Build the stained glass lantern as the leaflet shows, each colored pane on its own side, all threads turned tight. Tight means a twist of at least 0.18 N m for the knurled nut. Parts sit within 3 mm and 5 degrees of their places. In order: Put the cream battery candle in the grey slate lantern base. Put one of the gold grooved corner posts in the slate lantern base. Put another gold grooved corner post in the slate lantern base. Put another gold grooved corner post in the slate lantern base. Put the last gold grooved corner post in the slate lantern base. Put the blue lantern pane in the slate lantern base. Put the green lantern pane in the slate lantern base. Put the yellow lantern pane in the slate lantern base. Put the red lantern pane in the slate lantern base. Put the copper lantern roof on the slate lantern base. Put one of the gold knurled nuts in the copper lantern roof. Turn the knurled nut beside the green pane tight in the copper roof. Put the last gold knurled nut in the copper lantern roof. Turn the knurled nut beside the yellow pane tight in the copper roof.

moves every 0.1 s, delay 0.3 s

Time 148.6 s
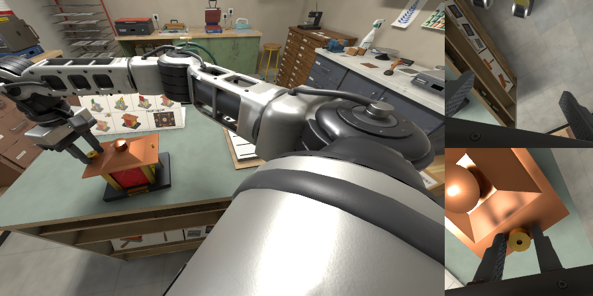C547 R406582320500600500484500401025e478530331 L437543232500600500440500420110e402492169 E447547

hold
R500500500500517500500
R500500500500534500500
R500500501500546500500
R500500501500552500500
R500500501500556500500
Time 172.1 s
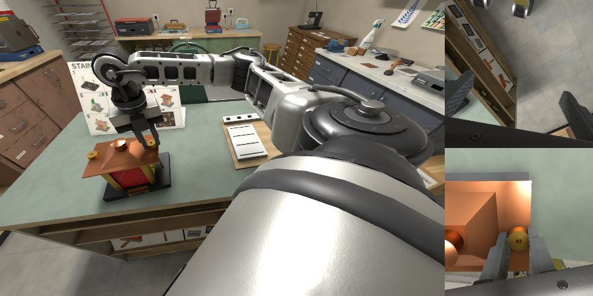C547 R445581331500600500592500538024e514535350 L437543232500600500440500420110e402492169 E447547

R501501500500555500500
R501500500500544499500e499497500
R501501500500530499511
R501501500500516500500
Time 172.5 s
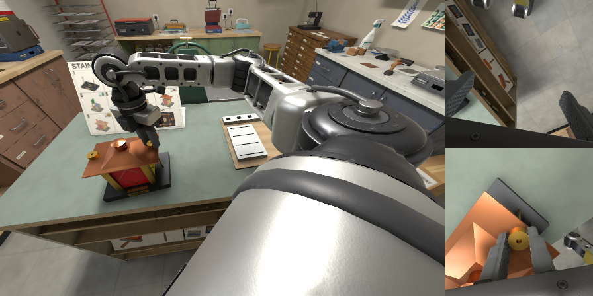C547 R445581331499600500590501457024e514536350 L437543232500600500440500420110e402492169 E447547

hold
R499499500
R499499500500498500500
R500501500500492500500
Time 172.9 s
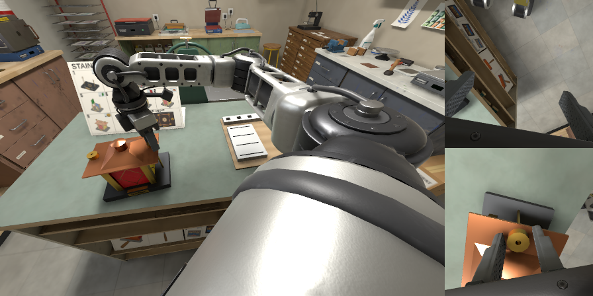C547 R445581331500600500568500427035e514536350 L437543232500600500440500420110e402492169 E447547

R500503500500484500500
R500503500500474500500
R500501500500465500500
R500500500500455500500
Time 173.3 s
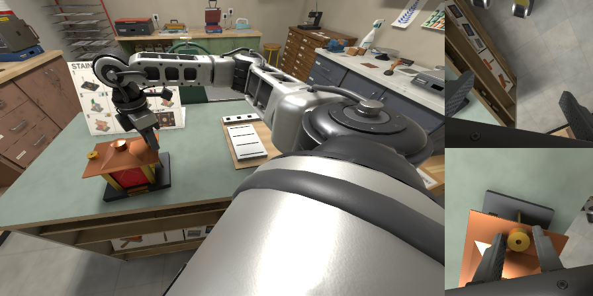C547 R445581331500600500574500432035e514536350 L437543232500600500440500420110e402492169 E447547

R500500500500449500500
R500500500500446500500
R500500500500445500500
R500499500500445500500
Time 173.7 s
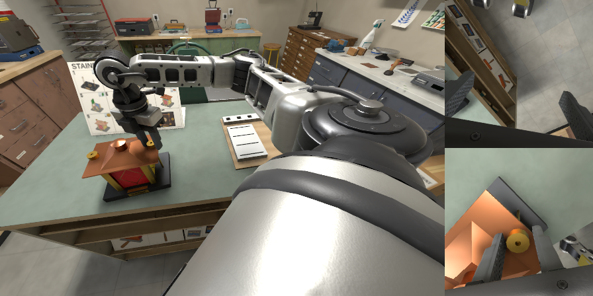C547 R445582331500600500598500483035e514536350 L437543232500600500440500420110e402492169 E447547

R500499500500445500500
R500500500500445500500
R500501500500444500500
R500500500500444500500
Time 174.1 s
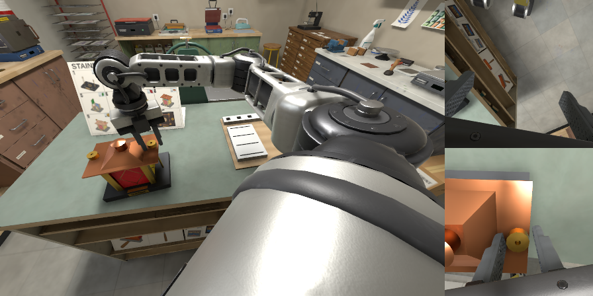C547 R445581331500600500581500559035e514536350 L437543232500600500440500420110e402492169 E447547

R500500500500445500500e499496500
R500500500500445500500
R500500500499445500500
R500500500499445500500
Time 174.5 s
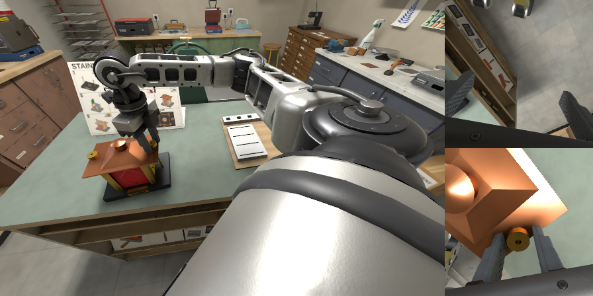C547 R445582331500600500512500599035e514536350 L437543232500600500440500420110e402492169 E447547

R500500500500445500500
R500500500500445500500
R500500500500445500500
R500500500500445500500
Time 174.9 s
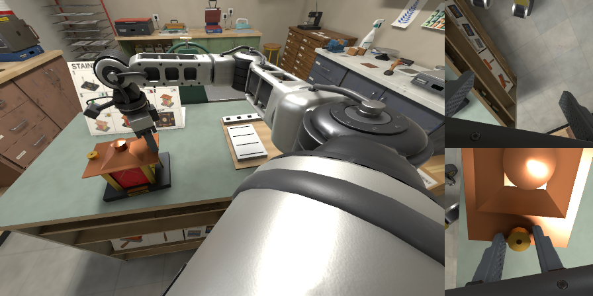C547 R445582331500600500436500577035e514535350 L437543232500600500440500420110e402492169 E447547

R500500500500445500500
R500500500500445500500e499496500
R500500500500445500500
R500500500500445500500
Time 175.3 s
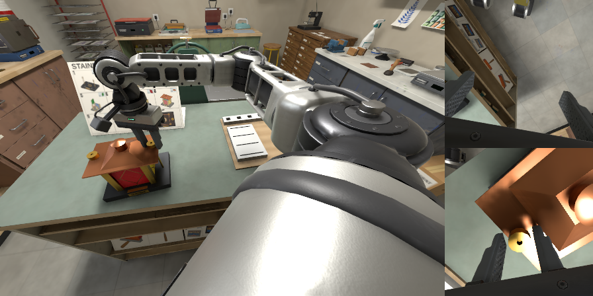C547 R445582331500600500400500506035e514535350 L437543232500600500440500420110e402492169 E447547

R500500500500445500500
R500500500500445500500
R500500500500447500500
R500500500500457500500
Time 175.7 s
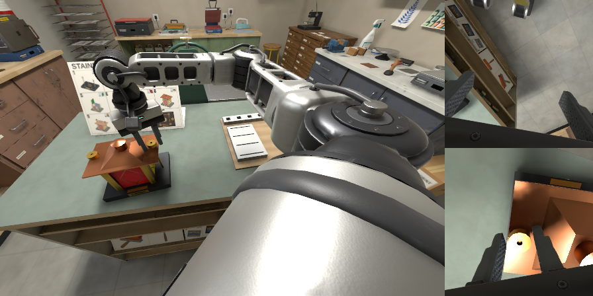C547 R445582331500600500434500425035e514534350 L437543232500600500440500420110e402492169 E447547

R500500500500470500500
R500500500500484500500
hold
hold
